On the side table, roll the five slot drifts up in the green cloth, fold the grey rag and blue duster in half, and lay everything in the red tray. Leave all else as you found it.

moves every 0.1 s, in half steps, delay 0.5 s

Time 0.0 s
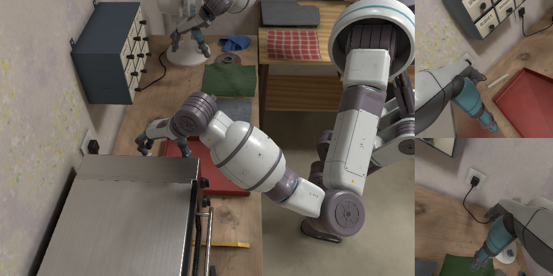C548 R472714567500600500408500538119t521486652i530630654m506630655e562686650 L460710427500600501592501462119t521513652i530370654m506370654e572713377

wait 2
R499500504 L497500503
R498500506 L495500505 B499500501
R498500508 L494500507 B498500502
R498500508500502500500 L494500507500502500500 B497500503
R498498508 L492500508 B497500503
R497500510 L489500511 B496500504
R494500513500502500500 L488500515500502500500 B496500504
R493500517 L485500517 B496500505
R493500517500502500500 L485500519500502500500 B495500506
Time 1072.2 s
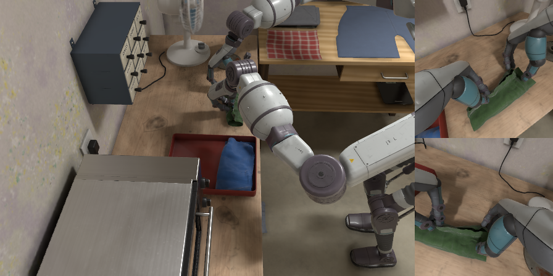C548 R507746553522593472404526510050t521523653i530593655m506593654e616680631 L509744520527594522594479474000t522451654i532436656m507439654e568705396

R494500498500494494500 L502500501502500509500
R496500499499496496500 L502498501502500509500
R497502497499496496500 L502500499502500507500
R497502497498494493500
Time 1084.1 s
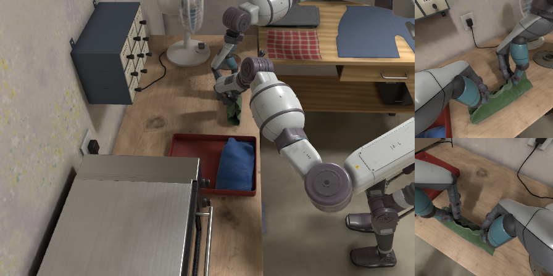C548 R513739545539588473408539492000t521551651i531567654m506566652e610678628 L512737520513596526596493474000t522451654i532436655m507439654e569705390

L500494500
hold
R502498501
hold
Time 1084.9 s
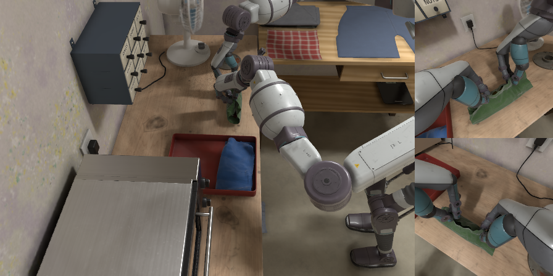C548 R513738545539588474408539492000t521551651i531567654m506566652e610678628 L512735520513596526596493474000t522451654i532436655m507439654e569703390

hold
R499496498 L499494498498498501500
R496492493 L497490495
R492486490 L494484490497498503500
R491484487 L492484485495496505500
R488480482 L490480483494496507500
R485480479 L488478482494496507500
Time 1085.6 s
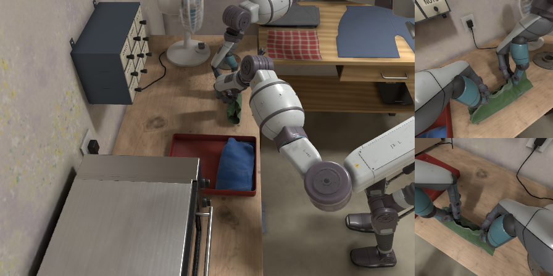C548 R513738545539588474408539492000t521551651i531567654m506566652e610678628 L512735520513596525596493474000t522451654i532436655m507439654e569703390

R482480476498502501500 L483480477494494507500
R480484474 L482482474495494505500
R481488472 L482488474495496505500
R480492474e475492479 L481490472495496505500
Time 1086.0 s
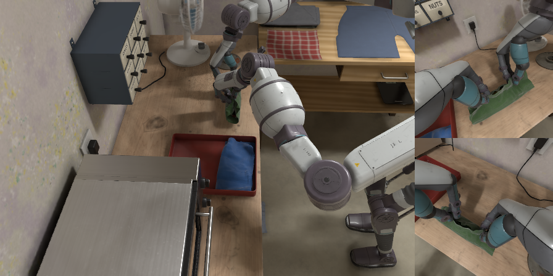C548 R511735542539588474408539492000t521551651i531567654m506566652e608677626 L510732518510597523597496476000t522451654i532436655m507439654e568701389

R479494471 L481494472495496505500
R479494471498500501500 L481492472496498505500
R481498472 L483496472496498505500
R480496474 L481494472497496503500e500484484
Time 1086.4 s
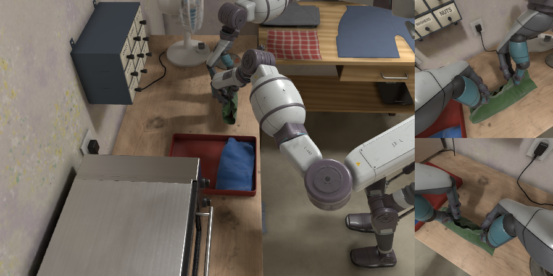C548 R508731537539588472408538492000t521551651i531567654m506566652e603677623 L506728513505598519598499480000t522451654i532436655m507439654e568698387

R479494471 L481494472497496503500e500486485
R479496471 L481494472496496505500
R481496472498502499500 L481496472495496505500
R479494471 L481494472495498505500
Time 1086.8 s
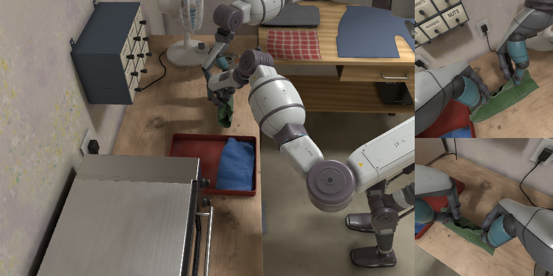C548 R503730531539588471408538492000t521551651i531567654m506566652e598676618 L502727507501599516598502482000t522451654i532436655m507439654e568697384

R478494473 L481494472496498505500
R481496472499500502500 L483494472496496505500
R482496474e484494481 L484494475
R485496479 L487494480497498503500
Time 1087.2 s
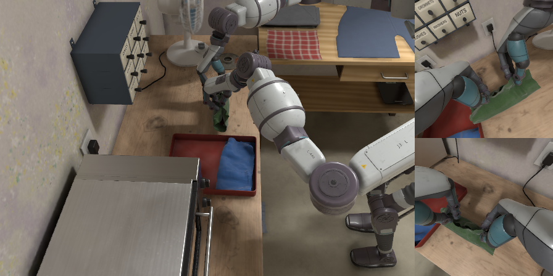C548 R499730525539588471408538492000t521551651i531567654m506566652e593677613 L498727501498599514599504485000t522451654i532436655m507439653e569695382

R489496487 L490496485
R494498490 L494498490498498501500
R498498493 L497498495
R499498498
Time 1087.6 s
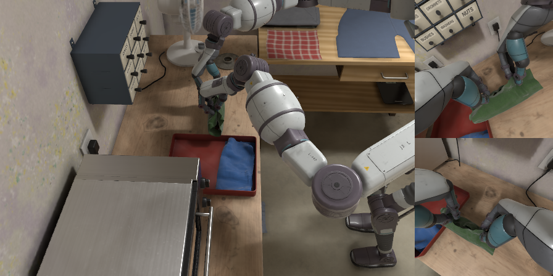C548 R494729520538587470408538492000t521551651i531567654m506566652e589677608 L493726495494599511599507487000t522451654i532436655m507439653e570693379

hold
hold
hold
hold
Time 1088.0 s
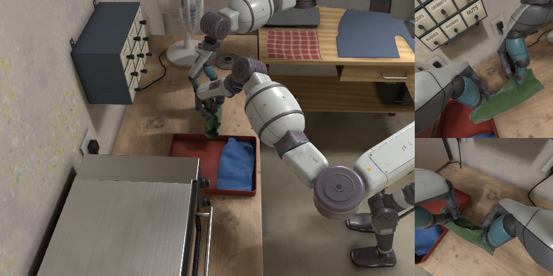C548 R492728516538587470408538492000t521551651i531567654m506566652e587676606 L491725492493599509599508488000t522451654i532436655m507439653e570693378

R499500496498500499500 L497498495
R494500490 L494498490
R492500483 L493500481
R488498476 L490500477e507492483
R486498469 L488500470e508490479
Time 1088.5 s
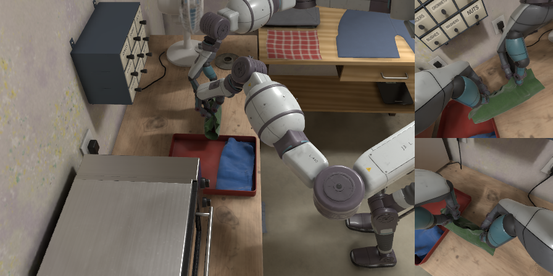C548 R492728516538587470408538492000t521551651i531567654m506566652e587676606 L491725492493599509599508488000t522451654i532436655m507439653e570693378

R485498465 L485498465499500502500
R483500464 L483500462
R483500462 L483498462
R483500462 L483498462
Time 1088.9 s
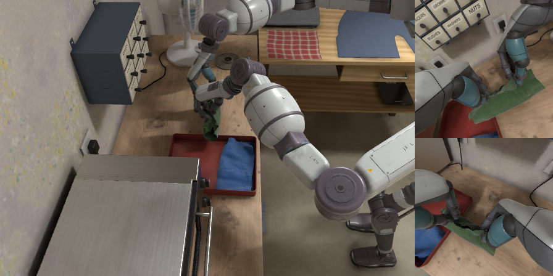C548 R490729513539587469408538492000t521551651i531567654m506566652e585677603 L489726489493599509599508488000t522451654i532436655m507439653e571692376

R483500462e482494468 L483498462
R483498462 L483498464
R483498464 L483498462499498502500
R483500464 L483500462
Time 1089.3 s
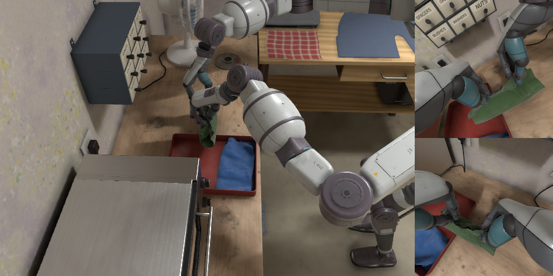C548 R487728507539587469408538492000t521551651i531567654m506566652e582677598 L486725482492599509599509488000t522451654i532436655m507439653e572691372

R481498464 L483498464e510490480
R481498462 L483498462
R483500462 L483498462
R483500462 L483500462
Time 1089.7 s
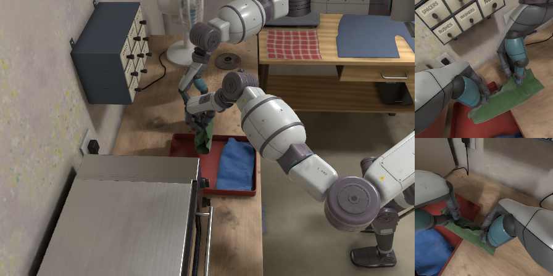C548 R483729498539587469408538492000t521551651i531567654m506566652e577676589 L482726473492599509599509488000t522451654i532436655m507439653e575691367

R483498464 L483500462
R483498464 L483500462
R483498464e487492465 L485498465499500502500
R483500462e485488463 L485498465
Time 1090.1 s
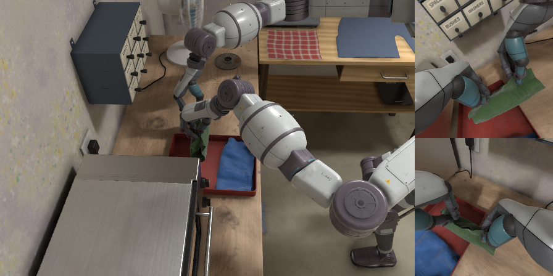C548 R479729490539587469408538492000t521551651i531567654m506566652e573676581 L478726465492599509599509489000t522451654i532436655m507439653e577689363

R483498462e488494461 L483498462
R483500464499502502500e488498461 L481496462
R483500464 L483498464
R486500469 L486498467499498502500e508490488
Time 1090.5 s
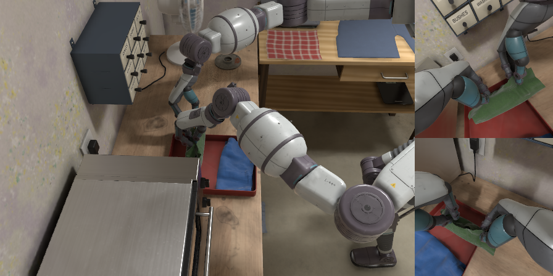C548 R475729482539587469408538492000t521551651i531567654m506566652e570676573 L474726458491599508599510488000t522451654i532436655m507439653e579689360

R488500474 L488500474
R491500481 L493498481
R494500486 L495500486
hold
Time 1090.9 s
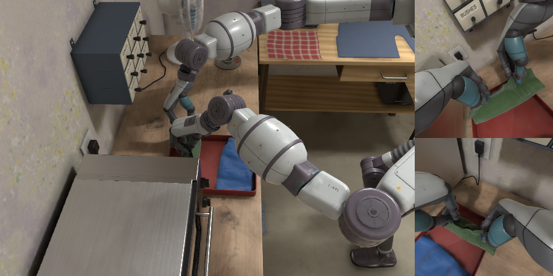C548 R471729474538587469408538492000t521551651i531567654m506566652e567675564 L470726450491599508599510489000t522451654i532436655m507439653e581688357

hold
hold
hold
R500498500
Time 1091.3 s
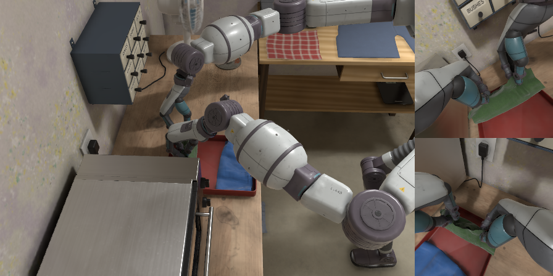C548 R469729470538587469408538492000t521551651i531567654m506566652e566674559 L468726445490599508599511489000t522451654i532436655m507439653e582687355

hold
hold
hold
R500500500 L500500500
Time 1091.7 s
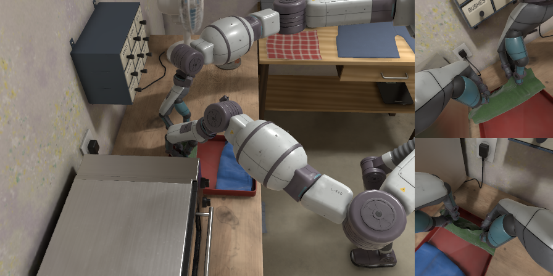C548 R469729470538587469408537493000t521551651i531567654m506566652e566674558 L468726445490599508599511489000t522451654i532436655m507439653e582687355

R500504500 L500502500
R500508500 L500506500
R500510500 L498508499
R498512499 L498512499
R498514499 L498514499
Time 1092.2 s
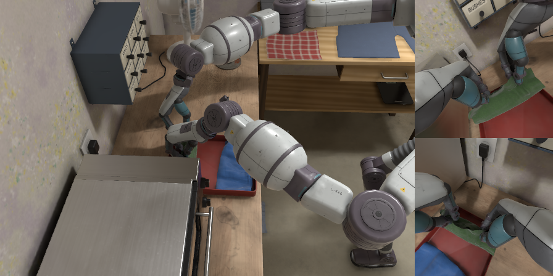C548 R469729470538587469408537493000t521551651i531567654m506566652e566674558 L468727445490599508599511489000t522451654i532436655m507439653e582687355

R498516501 L498516499
R499516502 L498514499
R498514501 L500514500
R498514501 L500516500
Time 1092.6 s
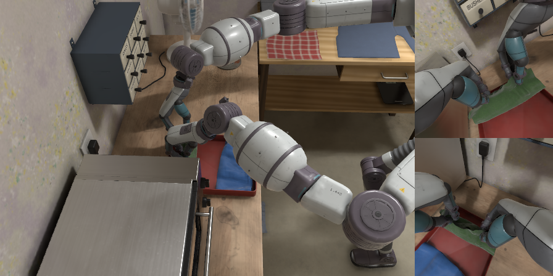C548 R468731470538587469408538493000t521551651i531567654m506566652e566676558 L468729445490599508599511489000t522451654i532436655m507439653e582688356

R498514501 L498516499
R500516500 L498514499
R500514500 L498512501
R500512500 L499510502
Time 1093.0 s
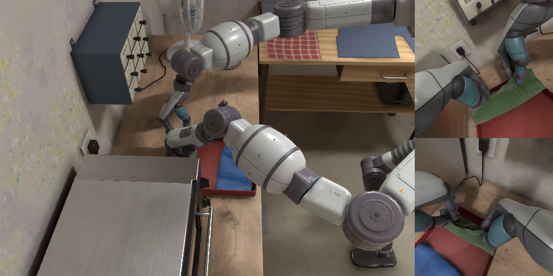C548 R468735470538587469408538492000t521551651i531567654m506566652e566678557 L467732445490599508599511489000t522451654i532436655m507439653e583689356

R498508499 L500506500
R500504500 L500504500
hold
L500500500
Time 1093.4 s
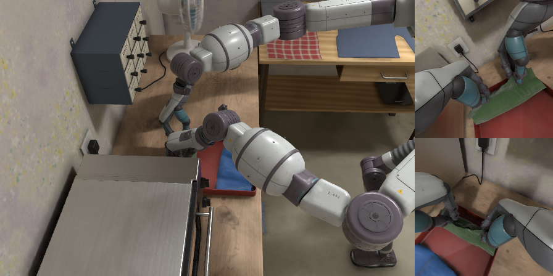C548 R468739470538587469408538492000t521551651i531567654m506566652e566679556 L467736445490599508599511489000t522451654i532436655m507439653e583691357

hold
hold
hold
R502502501 L504500499
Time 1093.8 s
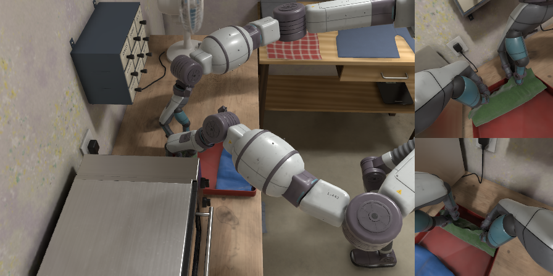C548 R468740470538587469408538493000t521551651i531567654m506566652e566680556 L467737445490599508599511489000t522451654i532436655m507439653e583691357

R504504499499498502500 L506502500
R504504499 L507504498
R504502499 L507504498501500502500
R506502500501500502500 L507504498
R507504498 L509504498e504496493
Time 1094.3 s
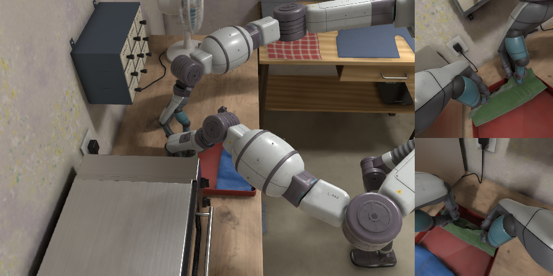C548 R467740470538587469408537493000t521551651i531567654m506566652e566680556 L467737445490599508599511489000t522451654i532436655m507439653e583692357

R509504498 L510502501
R511504499 L510504501499500502500
R510502501499500502500 L513506499
R511502499e502498515 L513504497499500502500
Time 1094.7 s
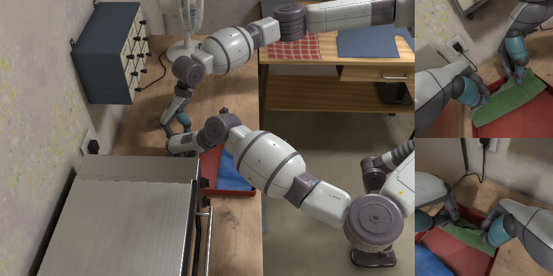C548 R468741470537587469407537492000t521551651i531567654m506566652e567681557 L468738445489599508599512489000t522451654i532436655m507439653e584692356

R513502499 L515504500
R510502501499500502500 L515506500
R511500499 L513506497501500502500
R511502499499500502500 L513506497
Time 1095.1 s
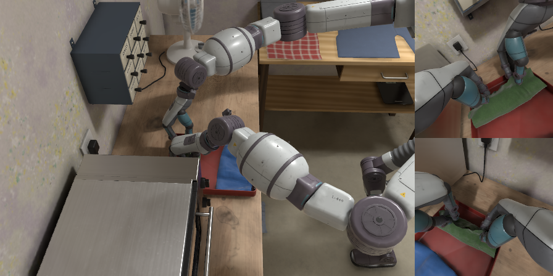C548 R470742469536588469407536492000t521551651i531567654m506566652e567682559 L470739445488599508599513489000t522451654i532436656m507439653e586692354

R513502499499500502500 L515506500501500502500
R513504499499500504500 L515504500499500504500
R513504499 L515504500499500504500
R513504499499500502500 L513504499
